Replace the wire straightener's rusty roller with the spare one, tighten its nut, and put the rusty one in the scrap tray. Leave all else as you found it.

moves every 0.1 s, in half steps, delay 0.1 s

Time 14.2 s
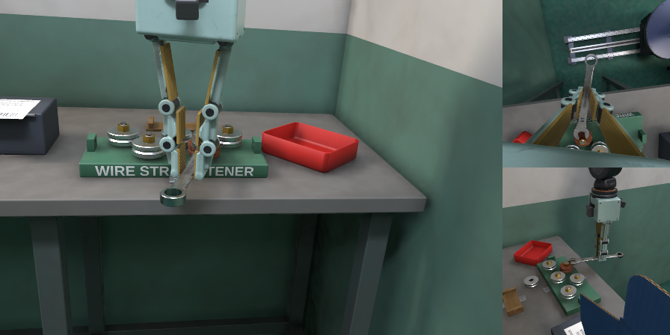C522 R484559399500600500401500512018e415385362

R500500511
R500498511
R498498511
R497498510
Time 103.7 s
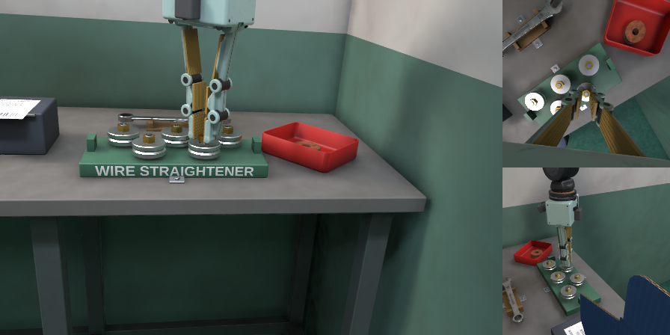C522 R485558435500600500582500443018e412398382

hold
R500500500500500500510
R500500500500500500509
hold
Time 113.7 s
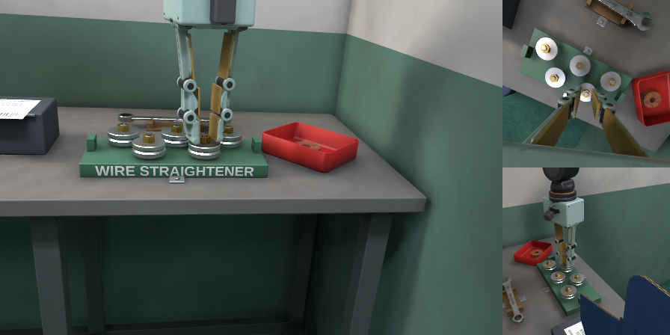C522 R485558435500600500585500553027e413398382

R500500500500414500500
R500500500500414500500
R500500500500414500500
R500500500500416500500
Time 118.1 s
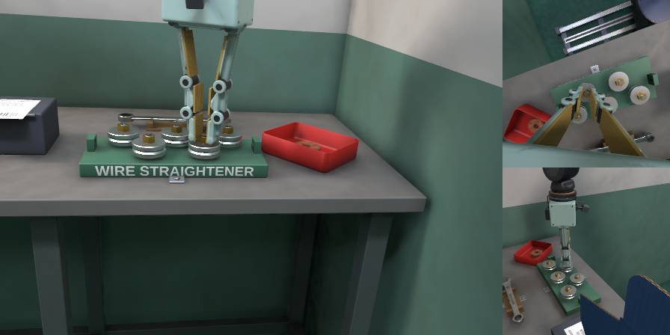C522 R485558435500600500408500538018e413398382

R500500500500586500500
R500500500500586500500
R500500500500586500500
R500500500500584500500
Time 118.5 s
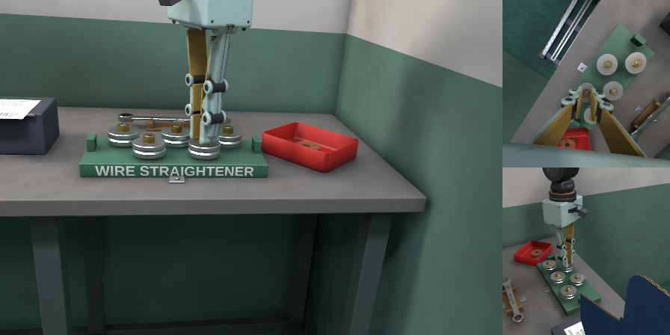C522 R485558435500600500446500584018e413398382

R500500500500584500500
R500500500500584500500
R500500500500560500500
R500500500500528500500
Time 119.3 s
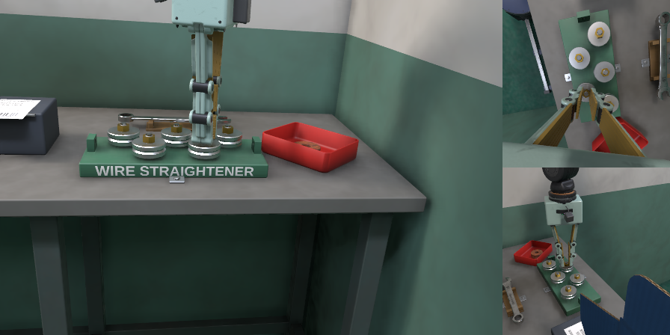C522 R485559435500600500517500599018e413398382

R500500500500552500500
R500500500500552500500
R500500500500554500500
R500500500500556500500
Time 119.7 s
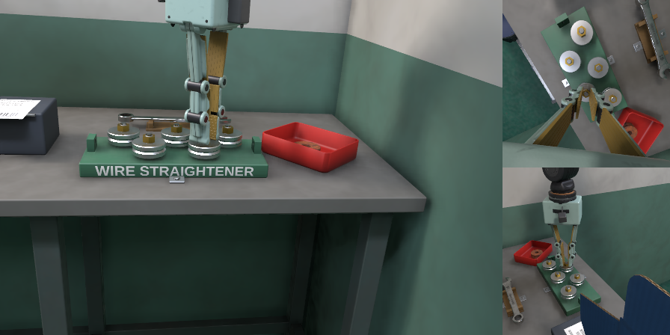C522 R485559435500600500547500588018e413398382

R500500500500556500500
R500500500500554500500
R500500500500490500500
hold
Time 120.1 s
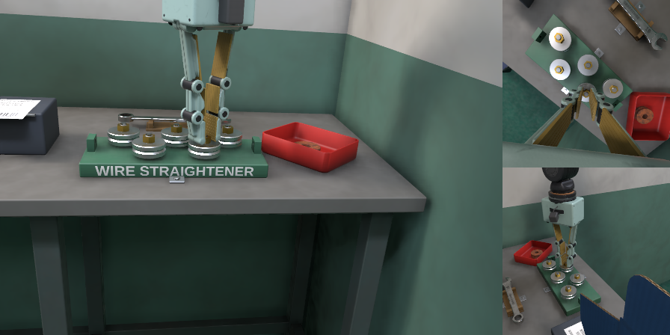C522 R485559435500600500575500566018e413398382

hold
hold
hold
R500500500500496500510
hold
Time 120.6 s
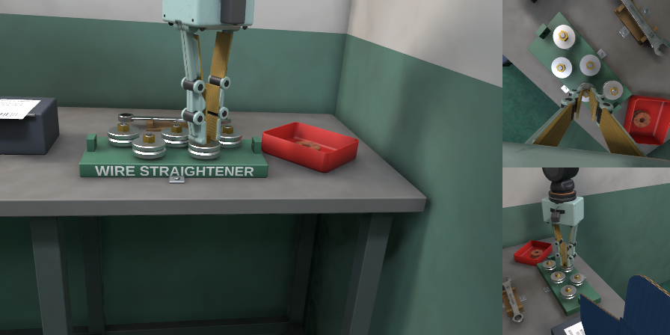C522 R485559435500600500567500574018e413398382

hold
hold
R498494501
R498476505500496500500
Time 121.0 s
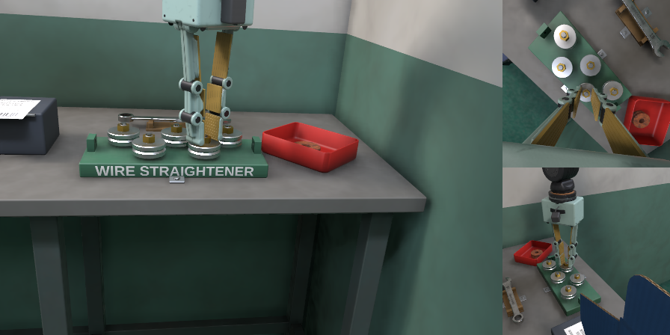C522 R485559435500600500566500575028e413398382

R492458518498490501504
R477460552498476501500
R462476587497462499507
R451492606497452499500
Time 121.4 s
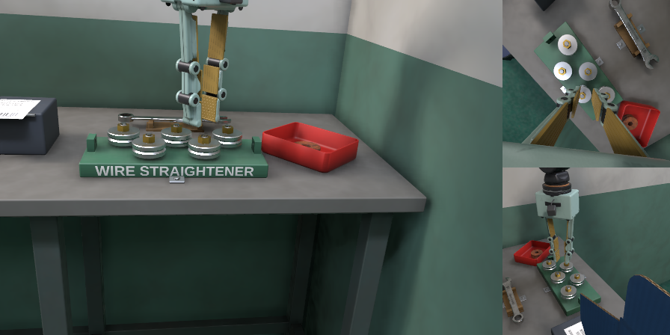C522 R482551442500600499557501582035e410395383

R448498612498448501504
R448502612498446501500
R448504612500446500504
R448504612501448502500
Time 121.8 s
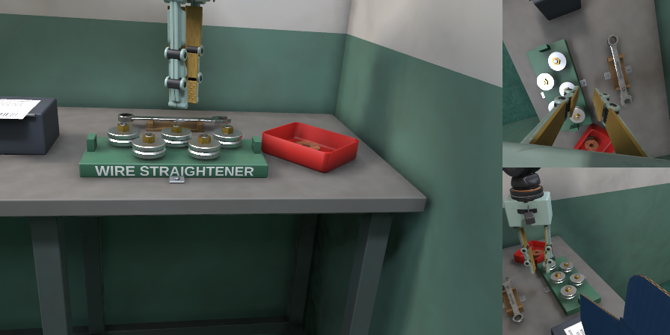C522 R472551465500600497523503597041e402400397

R451506606501450502500
R458524593501458502500
R467536570503468501500
R483536541503482501500
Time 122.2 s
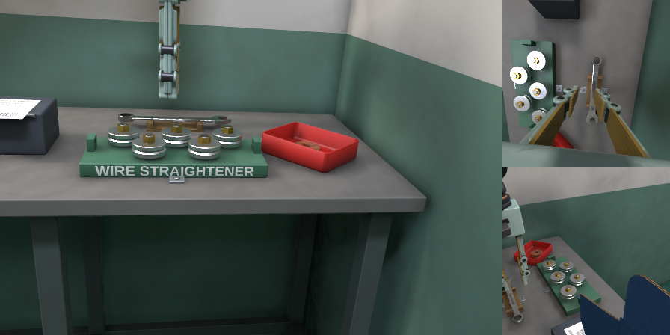C522 R462554485500600495490505599042e396410410

R494530517503492501500
R500518504
R499512498
R499506498502500499500
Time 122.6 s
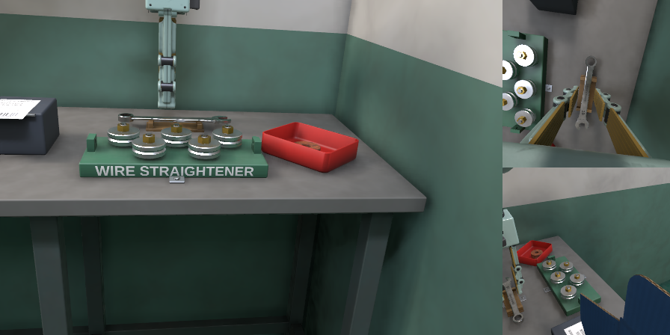C522 R461559489500600496484504599042e395416414

R500502500
hold
hold
R500502500500500500497
R500516500
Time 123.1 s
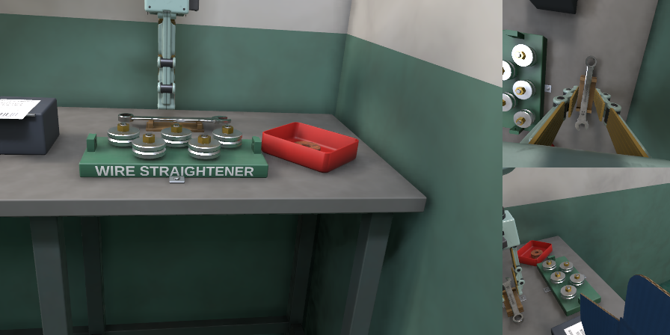C522 R461559489500600496484504599042e395415414

R501530502502500499496
R501536502
R502530499
R502520499
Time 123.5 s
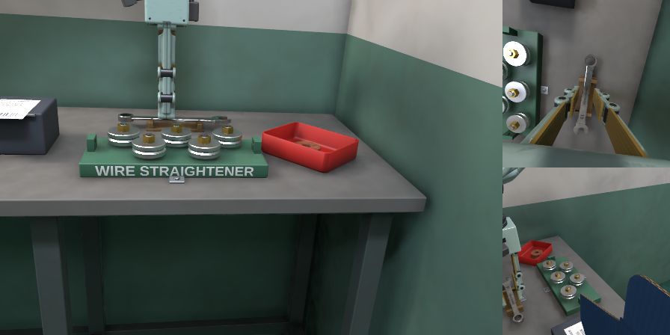C522 R461565489501600497484503599038e396418414

R500512500
hold
R500502500
hold
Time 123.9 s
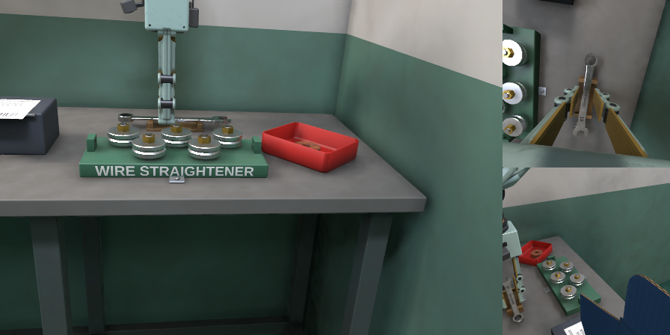C522 R461567489501600497484503599038e397420415

R500502500500500500462
hold
hold
hold
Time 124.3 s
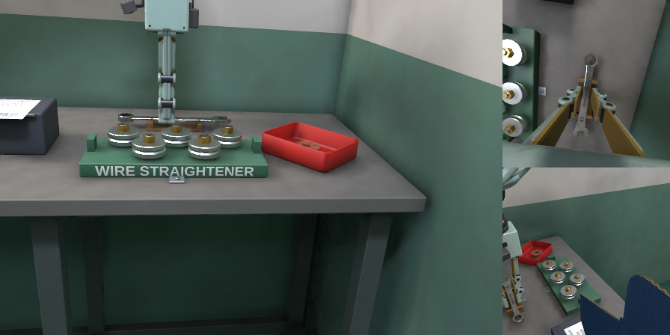C522 R461568489501600497484503599020e397420415

hold
hold
hold
hold
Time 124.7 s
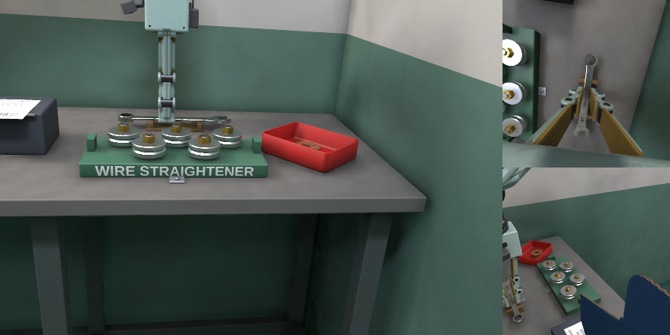C522 R461568489501600497484503599018e397420415

R501474497500498500500
R503446492500494500500
R513422473500482500500
R526424451501468502500
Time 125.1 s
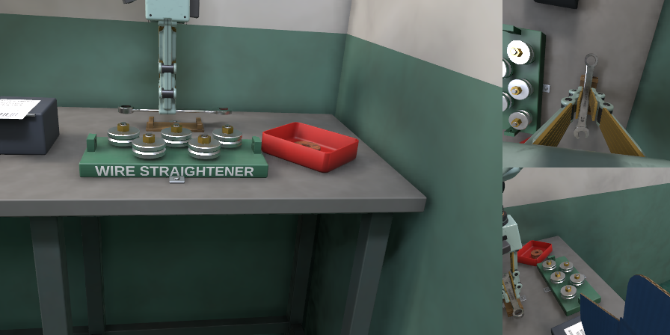C522 R461561488501600498480503598018e396416414

R542444424501450502500
R553468403501438502500
R558492394499432503500
R560496392498430501500
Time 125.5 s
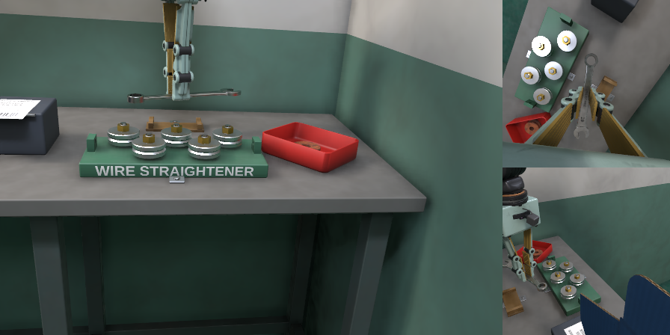C522 R470551472501600500445501584018e399404403

R560498394498428501500
R558498394497430499500
R557498397497430499500
R555500398497432499500
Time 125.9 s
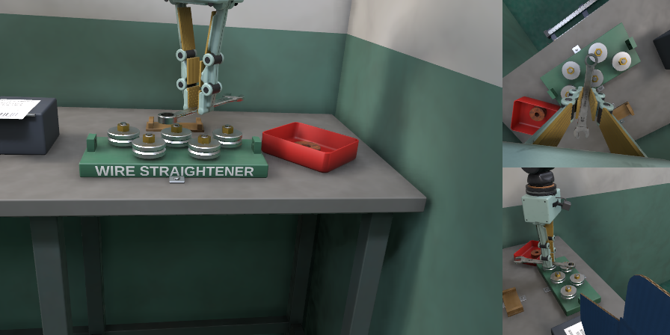C522 R482551450501600501411501546018e407398390

R555500398498432501500
R555500398498432501500
R557498397500432500500
R557498397499432498500
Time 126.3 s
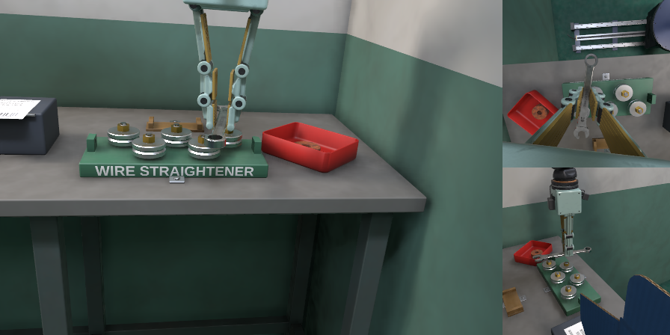C522 R494551429500600501400500499018e414396378

R556504400497432499500
R549516409497438499500
R540526429497452499500
R521530460499474498500
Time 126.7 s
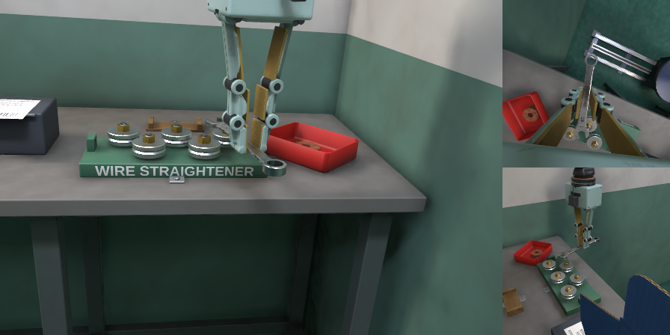C522 R505553409499600501411500454018e422396366

R508526486
R500520500
R499510503497500499500
R498504501
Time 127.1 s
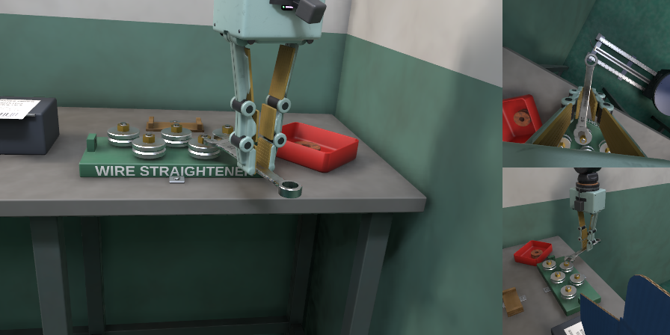C522 R506558406500600501415500448018e425399363

R500502500
hold
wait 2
R498498501
R494498502
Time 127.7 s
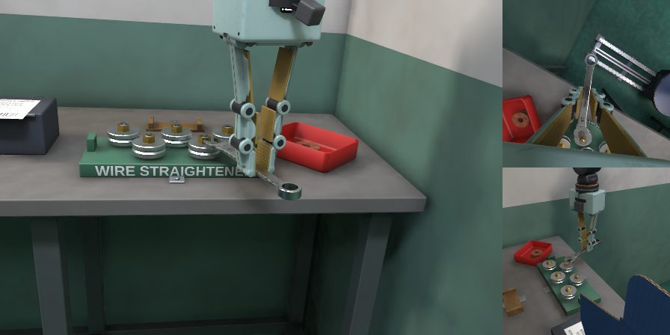C522 R506559406500600500415500448018e425400364

R491498505
R490498508
R492498507
R492500507
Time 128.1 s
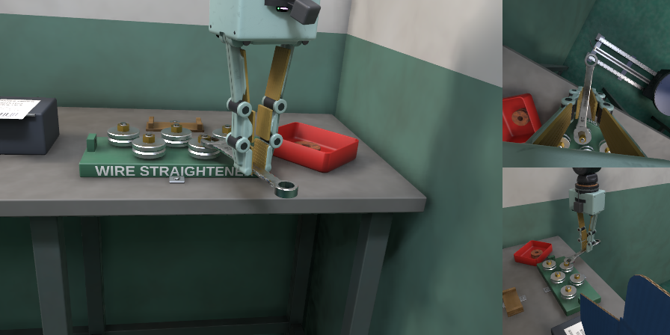C522 R505559407500600500415500448018e424399365

R492500507
R492500507
R492498507
R492498507
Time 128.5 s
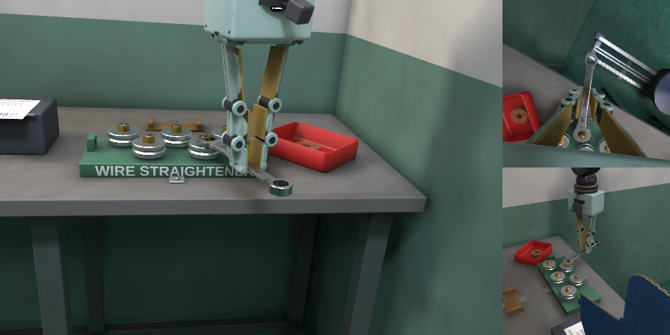C522 R503559408500600500415500448018e423399366

R492498507
R492498507
R491500505501502502500
R491500499501506502500
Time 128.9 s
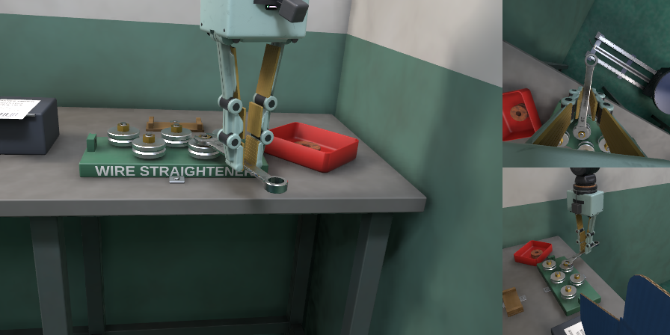C522 R502559410500600500414500448018e423398366

R490500495501510502500
R489498493500512500500
R487498494500512500500
R487500494501512502500
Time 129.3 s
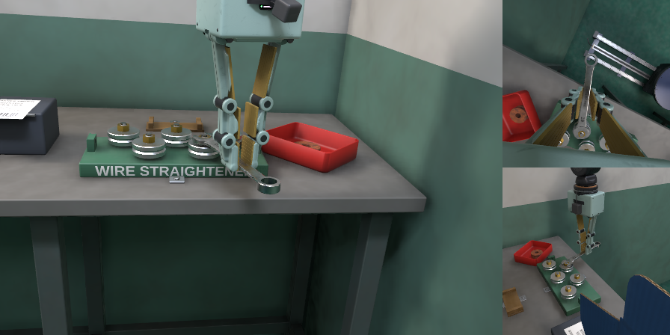C522 R500559409500600500412500453018e422397366

R485500493501514502500
R482500492501518502500
R477498491499520503500
R500498500501498502500
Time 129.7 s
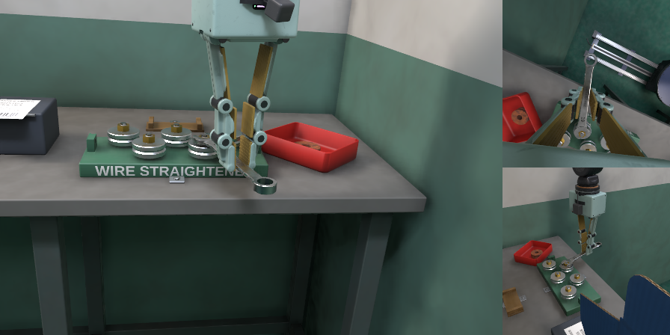C522 R500559409502600501410502456018e421395366

hold
hold
hold
hold
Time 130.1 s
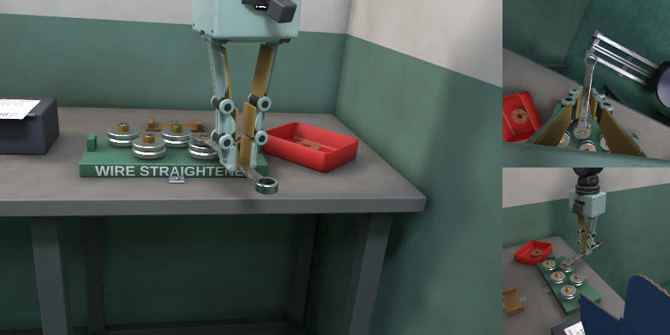C522 R500559409502600501411502454018e421396366

hold
R498498501499500503500
R503494501497496503500
R507476497
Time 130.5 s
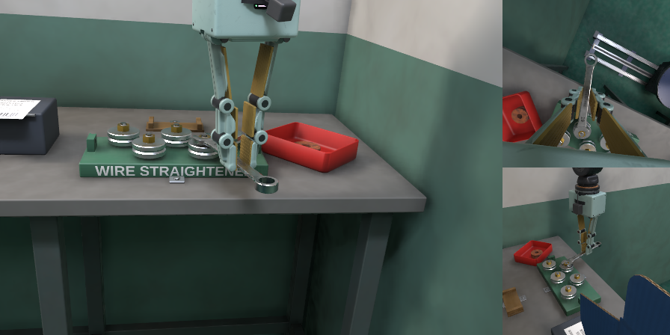C522 R500559409502600501411502454018e421396366

R509458496501504502500
R495454526506528500500
R473470564506552498500
R453490595500564500500
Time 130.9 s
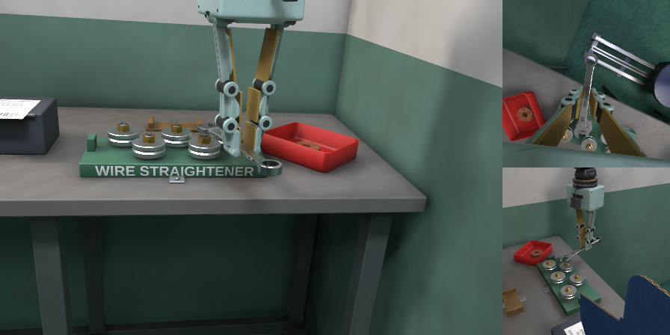C522 R501552411501600501409501460018e420394366

R448496601498566501500
R449500603500566500500
R449502603502568499500
R447500603503570501500
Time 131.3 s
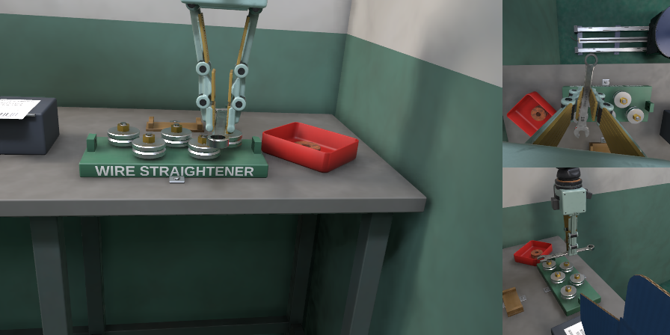C522 R491551430502600499400502505018e413394378

R445500604503570501500
R446500606503570501500
R445502609503572501500
R445500609503570501500
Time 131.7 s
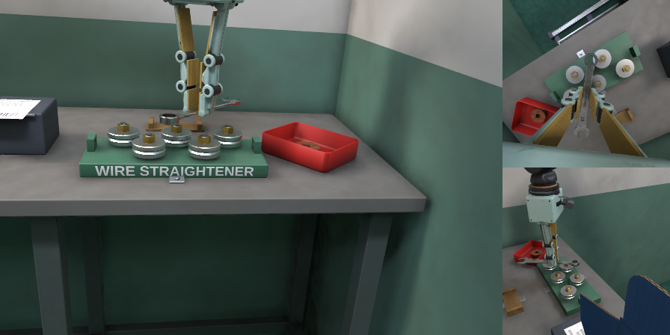C522 R480551452501600498415502553018e406398391

R446500606504570499500
R446502606504570499500
R448518601504566499500
R455536590504560500500
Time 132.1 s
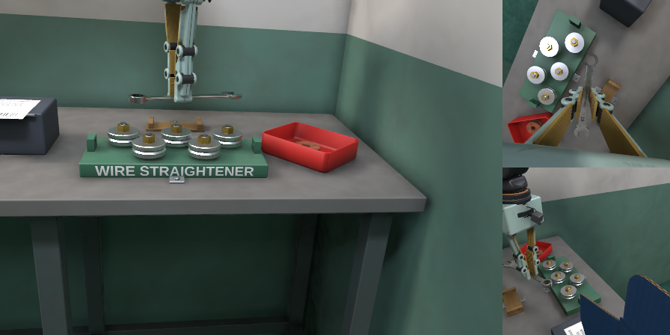C522 R469551474501600498453502588018e399405403

R467556564504544500500
R482568537504526500500
R495560515504512500500
R499542503
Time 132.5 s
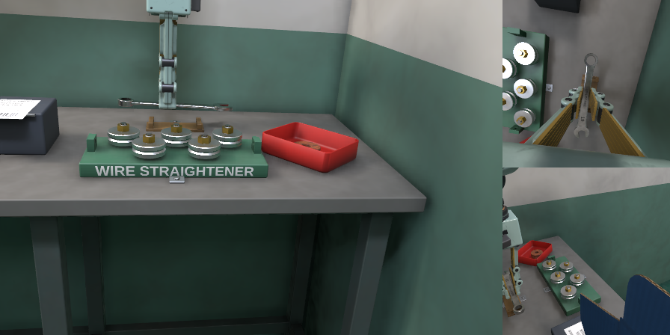C522 R461562488500600498484502599018e396416413

R501520497
R501510497
R499506498
hold
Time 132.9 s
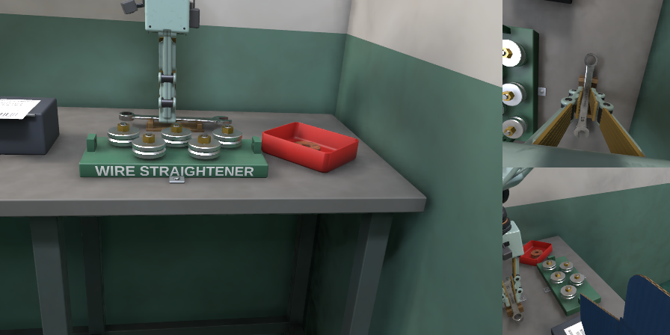C522 R461567489501600500485500599018e397418414

hold
R500500500501500502500
hold
hold
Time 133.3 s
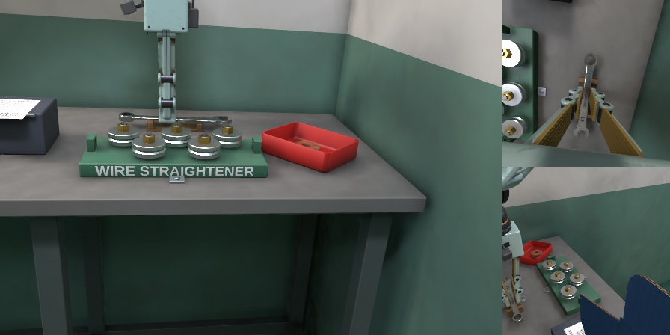C522 R461568489501600500485500599018e397418414

hold
R500500500
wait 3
R500500500500500500518
hold
hold
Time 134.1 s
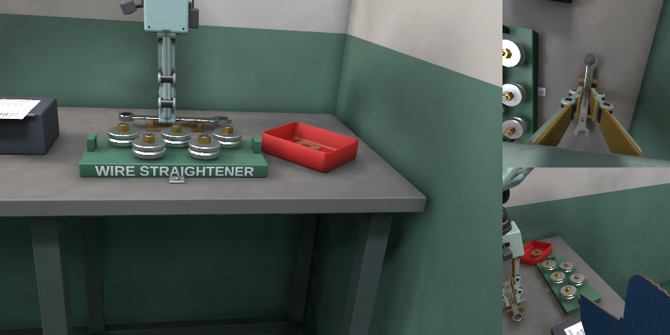C522 R461568489501600500485500599018e397418414

hold
R500498500
R500478500498500501500
R499454498498500501513
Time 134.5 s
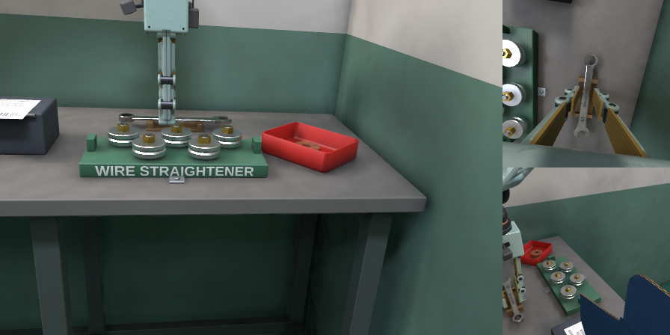C522 R461567489501600500485500599036e397418414

R495418493
R488400485500500500537
R481400479
R475420473498500501540
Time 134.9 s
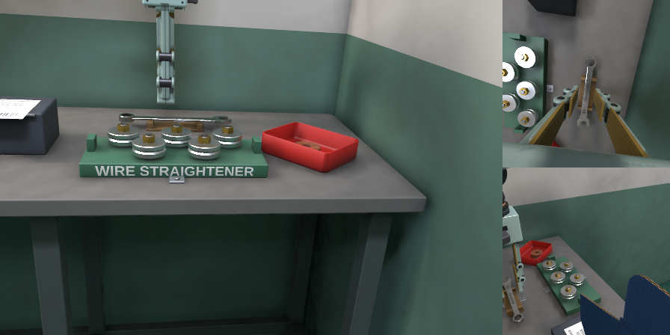C522 R460553487501600500485500599048e394408410

R473434469497500503535
R473436469497500503538
R476442471
R477450474498500501515
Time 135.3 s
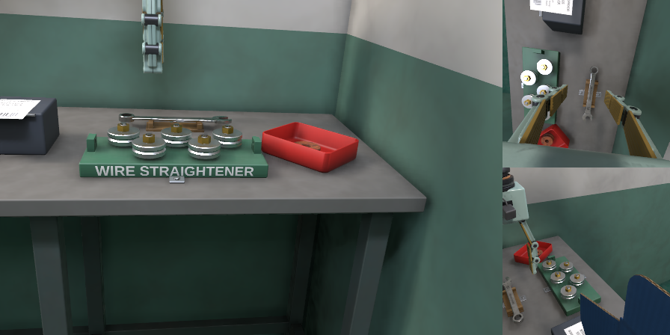C522 R455538482501600500485500599105e388393404

R483464483
R489476489
hold
hold
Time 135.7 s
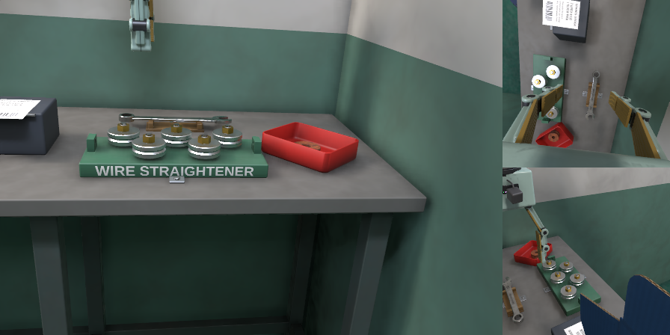C522 R451529478502600500485500599120e385385400

R500500500
hold
hold
hold
